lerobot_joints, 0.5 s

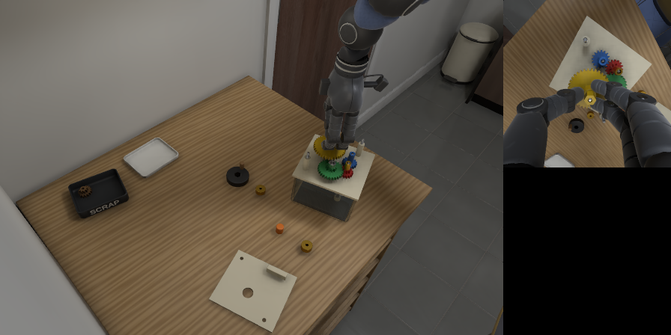R joints 135 36 -123 124 -68 27 40, 626 -178 174, 0 0 -100, -67 74 0, 8, tips 0 -16 176, 15 15 178, -15 15 178. Torso joints 591. Base. Camera 386 428 754, 41 -53 -74, -77 -63 3
{"j1.pos": 134.7, "j2.pos": 36.3, "j3.pos": -122.8, "j4.pos": 123.6, "j5.pos": -67.7, "j6.pos": 26.5, "j7.pos": 40.2, "grip.pos": 5, "thumb_x.pos": 0.0, "thumb_y.pos": -15.7, "thumb_z.pos": 176.4, "index_x.pos": 15.2, "index_y.pos": 14.9, "index_z.pos": 177.9, "middle_x.pos": -15.2, "middle_y.pos": 15.0, "middle_z.pos": 178.0, "t1.pos": 591.4, "forward.pos": 0.0, "left.pos": 0.0, "turn_left.pos": 0.0}

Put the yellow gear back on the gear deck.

{"j1.pos": 133.6, "j2.pos": 36.4, "j3.pos": -122.9, "j4.pos": 124.0, "j5.pos": -67.3, "j6.pos": 25.2, "j7.pos": 40.6, "grip.pos": 0, "thumb_x.pos": 0.0, "thumb_y.pos": -11.0, "thumb_z.pos": 174.3, "index_x.pos": 15.2, "index_y.pos": 11.6, "index_z.pos": 176.3, "middle_x.pos": -15.2, "middle_y.pos": 10.7, "middle_z.pos": 176.5, "t1.pos": 591.4, "forward.pos": 0.0, "left.pos": 0.0, "turn_left.pos": 0.0}
